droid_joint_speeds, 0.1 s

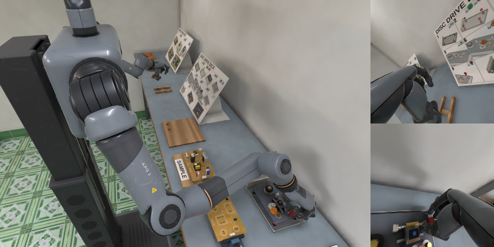R joints 12 31 -19 87 0 -70 64, 596 -370 58, 0 -1 -100, 78 -63 0, 21, tips 16 28 124, 25 66 124, 6 66 125, -13 40 66. L joints -55 68 12 111 -12 -36 97, 359 620 150, 20 28 -94, -74 -59 -33, 20, tips 17 -21 108, 26 -71 109, 6 -44 74, -13 -40 66. Torso joints 770. Base. Camera 131 -643 714, 23 77 -60, 96 -29 0

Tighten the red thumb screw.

[-0.07, 0.78, -0.12, 0.14, 1.75, 1.09, -2.15, 0.78, 0.000, 0.000, 0.000, 0.000, 0.000, 0.000, 0.000, 0.000, 0.000, 0.000, 0.000, 0.000, 0.02, 0.00, -0.02, -0.02, 0.00, 0.01, 0.00, 0.79, 0.000, 0.000, 0.000, 0.000, 0.000, 0.000, 0.000, 0.000, 0.000, 0.000, 0.000, 0.000, 0.002, 0.000, 0.000, 0.00]
